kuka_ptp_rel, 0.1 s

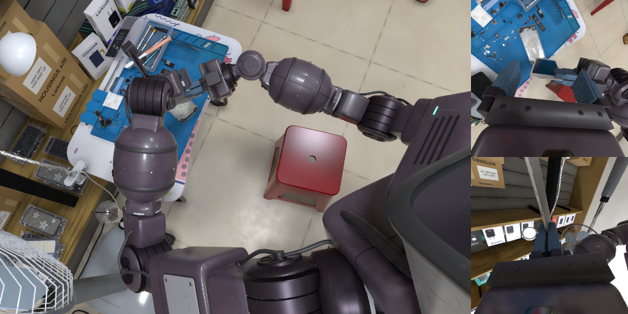R joints 83 9 -27 69 83 -44 -85, 761 222 215, 11 97 -22, -95 4 -31, 2. L joints 60 46 2 115 42 -85 -152, 767 267 278, 54 -24 -81, -11 -97 21, 94. Torso joints 20. Camera 336 277 1017, 26 -11 -96, -41 -91 0

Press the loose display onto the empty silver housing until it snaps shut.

R: PTP_REL {A1 0.27, A2 0.26, A3 -0.47, A4 -0.11, A5 0.33, A6 0.20, A7 -11.82}
R: GRIP(0.0)
L: PTP_REL {A1 0.92, A2 -0.15, A3 -0.64, A4 -1.36, A5 -0.47, A6 0.79, A7 -0.23}
